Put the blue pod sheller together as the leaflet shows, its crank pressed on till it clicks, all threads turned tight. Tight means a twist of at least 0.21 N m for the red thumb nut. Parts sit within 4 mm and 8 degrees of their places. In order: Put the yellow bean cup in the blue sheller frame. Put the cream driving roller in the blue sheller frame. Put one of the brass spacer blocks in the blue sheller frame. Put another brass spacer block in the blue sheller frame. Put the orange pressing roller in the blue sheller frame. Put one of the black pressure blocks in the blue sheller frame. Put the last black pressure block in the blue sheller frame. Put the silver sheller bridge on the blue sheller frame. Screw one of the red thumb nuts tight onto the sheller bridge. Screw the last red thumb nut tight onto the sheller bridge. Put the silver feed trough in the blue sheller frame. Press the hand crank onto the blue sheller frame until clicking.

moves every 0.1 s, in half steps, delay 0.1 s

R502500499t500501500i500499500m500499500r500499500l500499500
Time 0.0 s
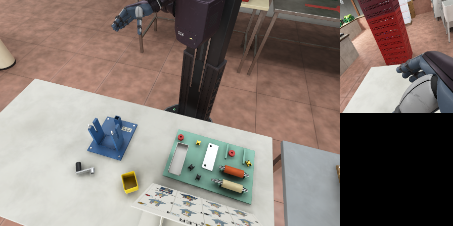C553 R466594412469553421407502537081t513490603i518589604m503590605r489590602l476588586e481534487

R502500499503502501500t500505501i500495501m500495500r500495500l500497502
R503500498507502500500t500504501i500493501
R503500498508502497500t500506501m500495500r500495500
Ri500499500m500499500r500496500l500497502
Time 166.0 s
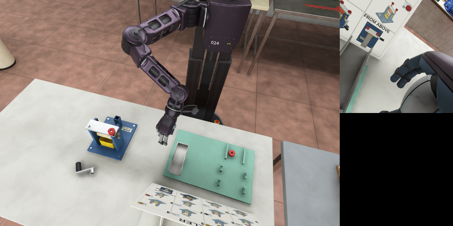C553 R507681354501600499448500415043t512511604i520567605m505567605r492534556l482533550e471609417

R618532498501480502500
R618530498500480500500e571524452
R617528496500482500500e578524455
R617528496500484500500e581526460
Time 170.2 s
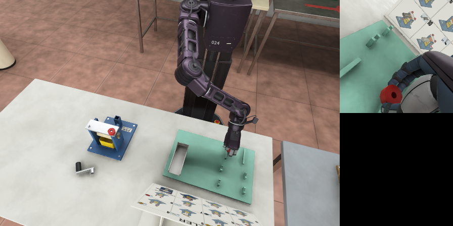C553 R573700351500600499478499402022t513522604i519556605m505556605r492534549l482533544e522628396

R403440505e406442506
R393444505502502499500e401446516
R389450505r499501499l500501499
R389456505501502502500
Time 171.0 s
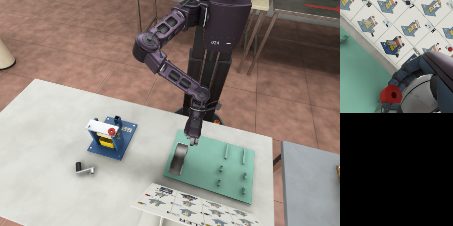C553 R528679352500600499477500403022t513522604i519556605m505556605r491536547l482535543e482609407

R385464503501502502500e431476563
R385464503e438478566
R385464503500502500500e445480566
R386466504500504500500e453486564
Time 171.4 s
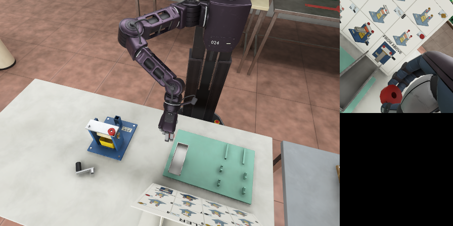C553 R503672353500600500476500403022t513522604i519556605m505556605r491536547l482535543e468604421

R386466504e459488562
R386470507e466490558
R384474508501502502500
R382478509
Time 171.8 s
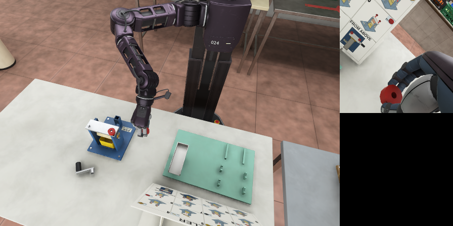C553 R478665354500600500474500403022t513522604i519556605m505556605r491536547l482535543e459601434

R382482512498502501500
R384486516498502501500
R384496520
R386502523501502502500
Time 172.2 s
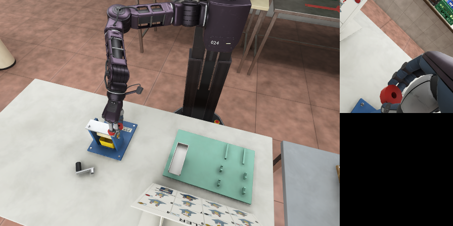C553 R453662357500600500473500404022t513522604i519556605m505556605r491536547l482535543e454602444

R392508525
R403510522e499506503
R422508519
R438504514
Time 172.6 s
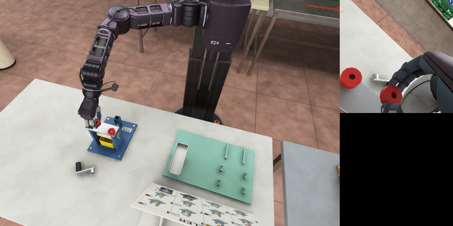C553 R430664361500600500472500404022t513522604i519556605m505556605r491536547l482535543e453605447

R457508511
R472510508
R487512506
R495512503
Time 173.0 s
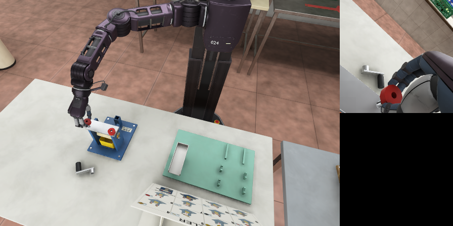C553 R421666364500600500472500404022t513522604i519556605m505556605r491536547l482535543e453607446

Rt500520493i499490497r500501500
hold
hold
hold
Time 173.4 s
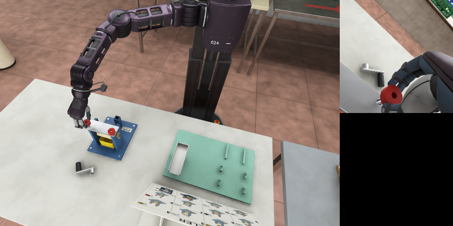C553 R421668364500600500472500404022t511522604i520556605m505557605r491536547l482535543e453608445

hold
hold
R506498501
hold
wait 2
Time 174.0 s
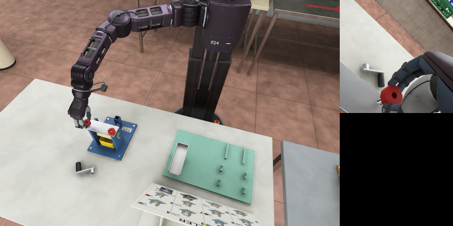C553 R421668364500600500472500404022t511522604i520556605m505557605r491536547l482535543e453608445

R505500504496500500500
R506504506494500502500
R505516504497500502500t503520494m500489496
R504524502
R503518501
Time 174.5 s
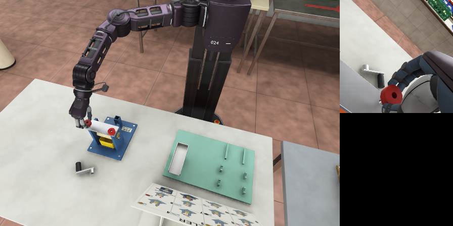C553 R422669364499600498472497404022t511522604i520556605m505557605r491536547l482535543e453608447

hold
hold
hold
R512502478t501510497i499495498m500495498
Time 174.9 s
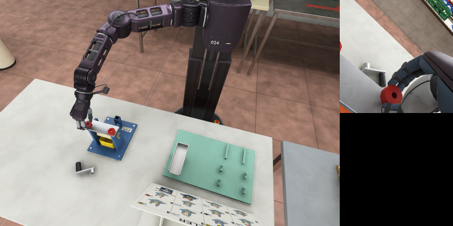C553 R421671364499600497472497404022t512522604i520556605m505557605r491536547l482535543e453609446

R518502455t500501500i500500501m500499500
R512500442t501500500i500504501m500504501
R498502442t502503499i501508501m500508501
R477504458t499503499i500510500m500510501r500500501l500500501
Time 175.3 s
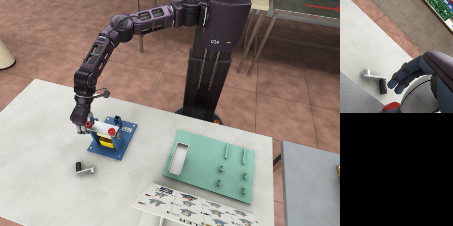C553 R423671357499600498472498404033t515511605i519556606m505556605r491536547l482535543e456610439

R463502483m500508500r500498505l501497503
R464498511r500499503l500499503
R474496529t498497500i500502500r500498505l501498505
R490496540r500499504
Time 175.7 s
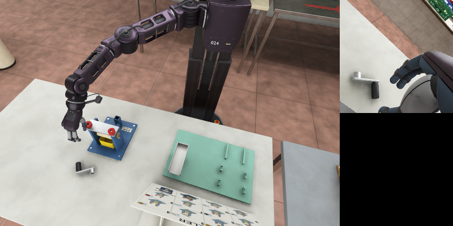C553 R416672353499600498472498404035t514517604i519565605m505565605r491535551l482534545e462615429

R507500543t498494501r500499504l500499503
R527500535t500492501r500500502
R544498519t502492501r500500501l500500501e478472543
R548498497t504494500r500500501
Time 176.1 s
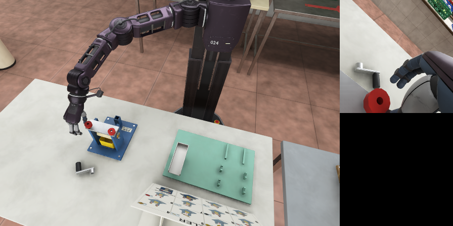C553 R417672361498600498472498404040t509513604i519565605m505566605r492534555l482533549e456612439

R540498477l501500501
R521498463t507501500
R501498457t506506501
R481498467t504510501
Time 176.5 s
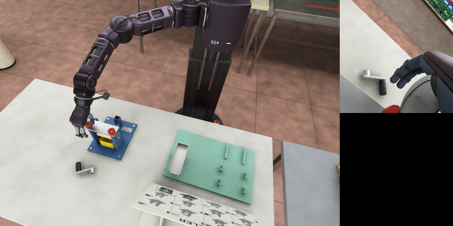C553 R423672356499600498472498404051t514502604i519565605m505566605r492534555l482533550e456610438

R468500483t499512500
R462500508t496511500
R468502528t494507499
R484500541t493502500
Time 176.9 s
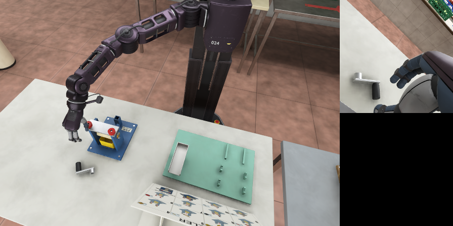C553 R417672353499600498472498404035t519518604i519565605m505566605r492534555l482533550e462615429

R504500547t493497500
R525500539t495492501
R542498521t498489501
R546498497t501489501
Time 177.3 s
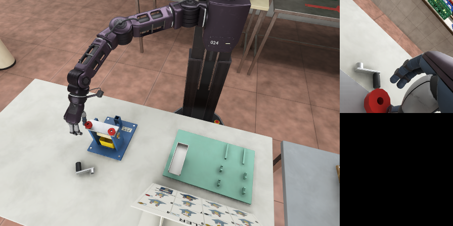C553 R417672361498600498472497404033t507520603i519565605m505566605r492534555l482533550e456612439

R544498476t506491501
R526498462t510496501
R504498455t512503501
R481498463t509510501
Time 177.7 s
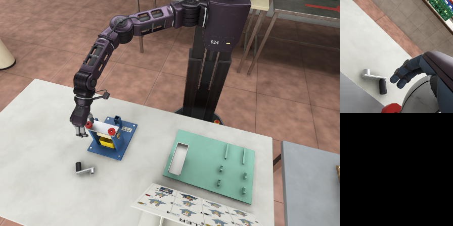C553 R423672357499600498472498404053t511500604i519565605m505566605r492534555l482533550e456611439

R465500480t503514500
R462502508t498513500
R466502529t495509499
R482500542t493504500
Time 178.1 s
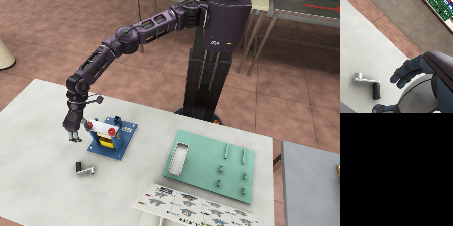C553 R417672353499600498472498404036t521517604i519565605m505566605r492534555l482533550e462616429

R503500548t492498500
R525500539t493491501e466472562
R543500522t496486502e479474545
R548500497t500486502e494484516
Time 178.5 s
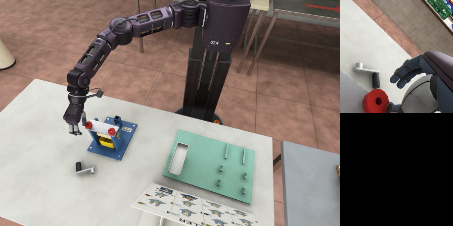C553 R417672361498600498472497404031t508522603i519565605m505566605r492534555l482533550e456612439

R544498476t506488502
R526498462t509495501
R505500456t511503501
R482500464t508510501
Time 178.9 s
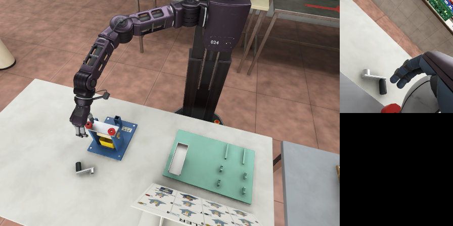C553 R423672357499600498472498404053t510500604i519565605m505566605r492534555l482533550e456610439

R465500480t503514500
R461502506t498514500
R466502529t495509499
R482500542t493504500
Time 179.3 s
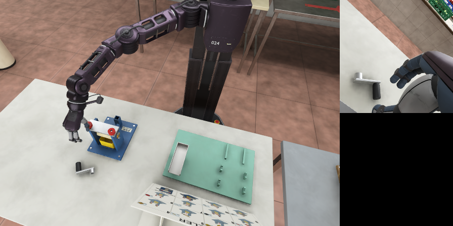C553 R417672353499600498472498404036t521517604i519565605m505566605r492534555l482533550e462615429

R503500548t491498500
R525500539t492491501
R543500522t496486502
R548498497t500486502
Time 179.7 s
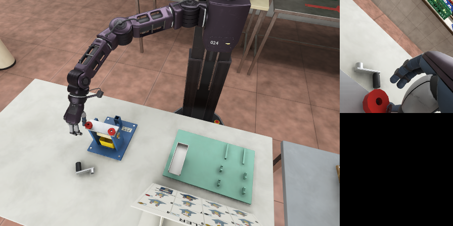C553 R417672361498600498472498404031t507522603i519565605m505566605r492534555l482533550e456612439

R544498476t506488501
R524498460t510495501
R502500456t511503501
R480500465t508509501
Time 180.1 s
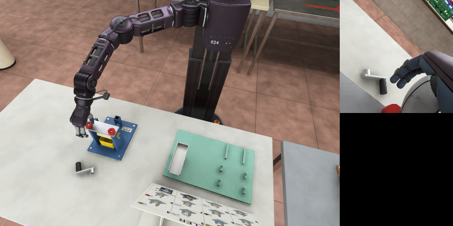C553 R423672356499600498472498404052t512501604i519565605m505566605r492534555l482533550e456611439

R465502482t502512500
R462502508t497513500
R466502529t495509500
R480500546t493504500
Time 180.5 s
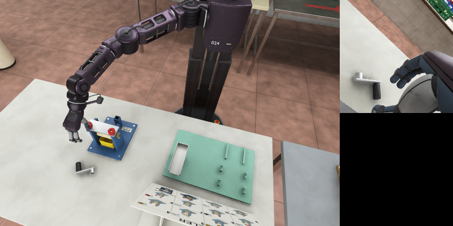C553 R417672353499600498472498404037t521516604i519565605m505566605r492534555l482533550e462616429

R499500553t491497500e461474568
R525500553t489489501
R542502547t489481503
R540504529t496475504
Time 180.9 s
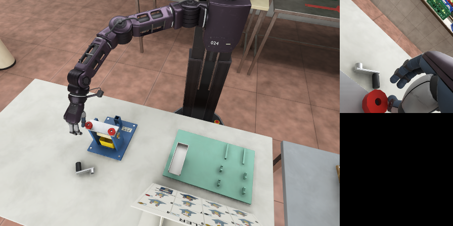C553 R417672361498600497471497404019t508534599i519565605m505566605r492534555l482533550e455611440

R529504515t502469505
Rt507475502
Rt506497500
Rt505506500
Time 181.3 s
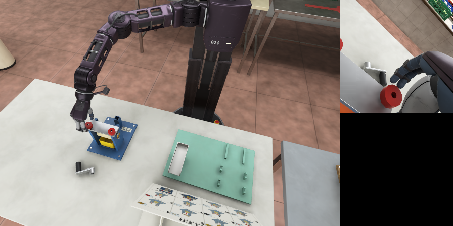C553 R422672364498600498472497404049t508504604i519565605m505566605r492534555l482533550e453610446

Rt503509500
R501500502
hold
hold
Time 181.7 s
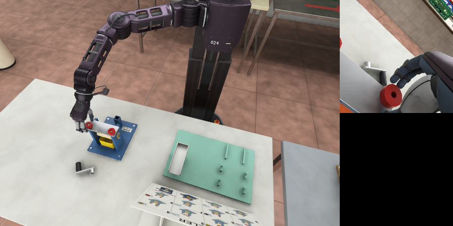C553 R421673364499600498472498404041t512512604i519565605m505566605r492534555l482533550e453610446

hold
R512498478
R519500456
R512500449
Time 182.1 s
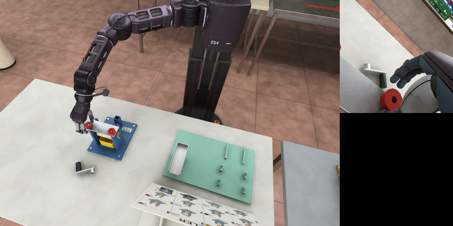C553 R422673361499600498472497404042t512511604i519565605m505566605r492534555l482533550e454610444

R498498453t501505500
R481498463t503513501
R468498473t502521500
R465500490t498528500
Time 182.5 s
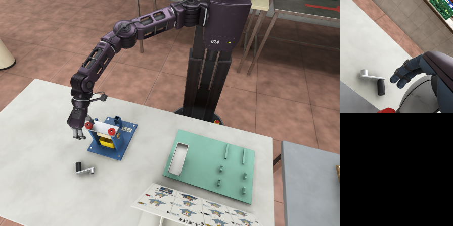C553 R420673356499600499472498404062t518492603i519565605m505566605r492534555l482533550e459614433

R466500506t495535499
R474500522t489539498
R486500533t486542497
R509498537t482540495
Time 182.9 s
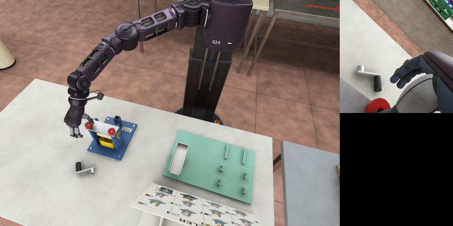C553 R417673358499600498472498404054t529499603i519565605m505566605r492534555l482533550e460616433

R528496532t480535494
R524496518t482529493e483476537
R509496506t485520493
Rt487515495
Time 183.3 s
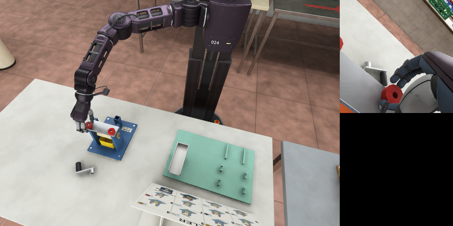C553 R422673364499600498472498404030t517523603i519565605m505566605r492534555l482533550e453610445

Rt487512495
R494494499t488510496
R501494497t488508497
R504496495t489506497
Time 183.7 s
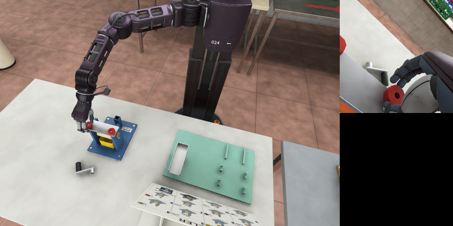C553 R422673364499600498472498404030t512523603i519565605m505566605r492534555l482533550e453610445

R496496498t491505498
R489496502t492504498
R489496505t493503499
Rt494502499
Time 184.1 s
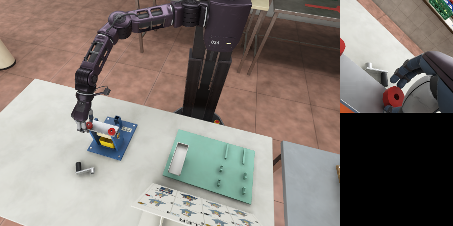C553 R422673364499600498472498404033t507520603i519565605m505566605r492534555l482533550e453610445

Rt499499500
Rt506494502
Rt509491502
Rt509492502
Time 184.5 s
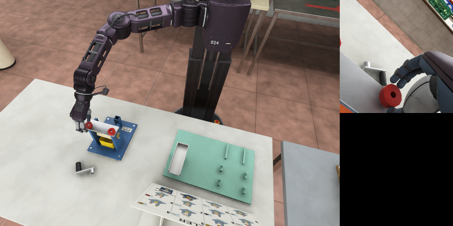C553 R421673364499600498472498404033t505520603i519565605m505566605r492534555l482533550e453610446

R504498502
R504496502
R506496501
hold
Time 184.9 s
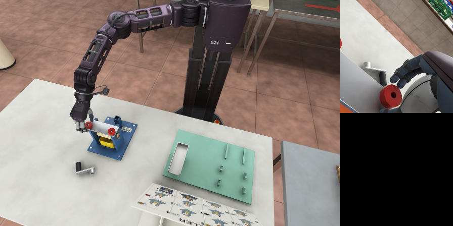C553 R421672364499600498472497404040t512513605i519565605m505566605r492534555l482533550e453610446

hold
hold
R502500503500504500500t500512500i500488500m500488500
R501500502500508500500
R501498502500514500500t500506500i500494500m500494500
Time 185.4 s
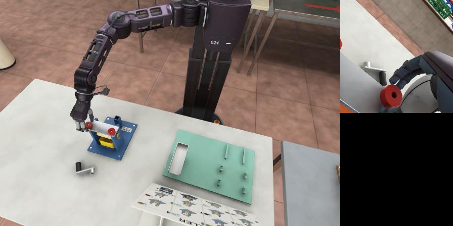C553 R421673364499600498470498405030t512518605i520560606m505561606r492534555l482533550e453609446

R504498502500520500500t501512497i500495498m500496498r500500499l500500499
R504498502500532500500t503527490i499489496m499490495r500500497l500500498
R504498502499546498500t505538482i498481493m499483492
R501498502499558498500t506537481i497481493m499482491l501500498
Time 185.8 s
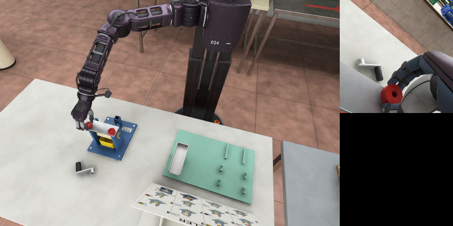C553 R421673364499600498453498412022t511523604i521556605m505558605r492534554l482533549e453608446

R501496502499564498500t509539478i496480492m499479490r500500498l501501498
R499496503498568501500t511538479r500500498
R499496503498572501500t513535481i496483493m499480490r500500498l500500498
R499496506499572498500t515532485i496486495m499482492r500500498l500500498
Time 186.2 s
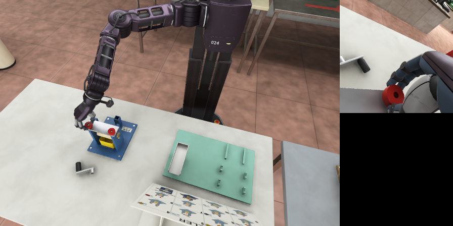C553 R422673363498600498419497442019t504525603i521554605m506558605r492534551l483533546e454606442

R499496506499566498500t517528488i497488496m499485494r500500498
R498496508500544500500t519524491i496491497m498487495r500500498l500500498
Rt519522492i497491497r500501498l500501498
Rt519519493i497492497m499492497
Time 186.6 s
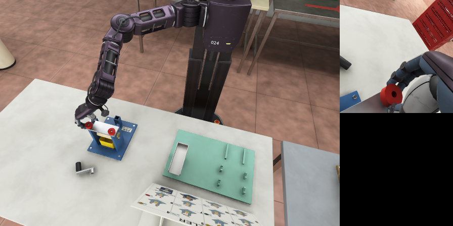C553 R421673364498600498403498476018t505525603i521555605m505556604r492534549l482533544e458607435

Rt517517494m500494497
R503496501499506498500t516518494i497490497r500501499l500501500
R504496500499530498500t517523491i497487496m500491497
R504496500499552498500t517528487i496484494m499489495
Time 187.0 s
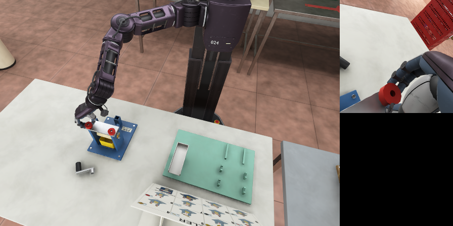C553 R421673365499600498402498479019t507524604i521556605m505555604r492535548l482535543e458607435

R506496498500542500500t518530486i496483494r499501499
R506496498500520500500t519530486
hold
hold
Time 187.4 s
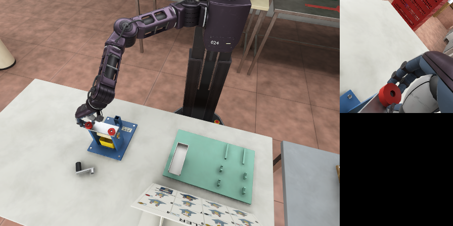C553 R421673365498600498400498501018t506525603i521556605m504555604r491536547l482535543e461608429

R504494500t512515495i498491497m500495498
Rt499500500i500499500m500499500
Rt500498500i500502500m500502500
R504496500t501496500i499504500m500504500
Rt504488500i500511500m500511500r500500501l500500501
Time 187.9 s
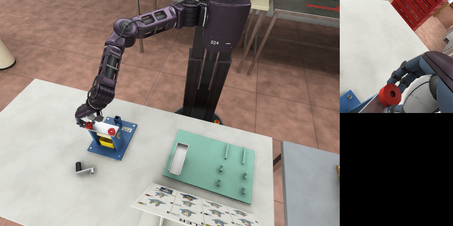C553 R421673364498600498400498502020t503524603i521557605m504556604r491536547l482535543e462608429

R503494501t507473500i501525499m501526500r501497503l500499503
R501482502t506476501i499521500r500499504l500499502
R503470501t505486501i499512500m501513501r500499503l501498504
R509454499502492499500i498501500m500502500r500500502l500500503
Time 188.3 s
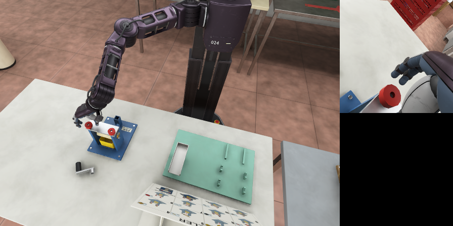C553 R421671364499600498400499502064t510502604i522579605m505578605r492534550l481534545e462607429

R521444491503480501500r500501503
R549450476504464502500m500499500r500501503l500500501
R578462459506450501500l500500501e502476499
R595480448507440500500e509480487
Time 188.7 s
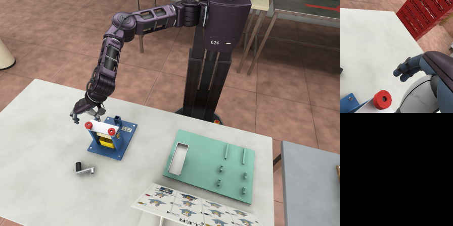C553 R426661361498600499401498488069t512498605i520580605m505580605r491535553l481534548e460603431

R596492445508434502500r500499501l501500501
R592498450507432503500
R588500455505430504500
R585498462505432504500r500499501
